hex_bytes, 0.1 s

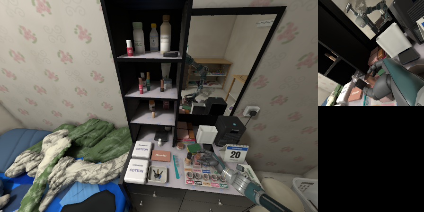R 242 618 362, -96 13 26, 26 4 96, 38, tips 15 20 125, 24 73 126, 6 74 126, -10 41 66, -22 39 60. Base. Head -15 34. Camera 978, 0 56 83, 100 0 0

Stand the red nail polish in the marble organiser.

81F800796800800800998800800800800800800800800800800800800800800800800800800800800
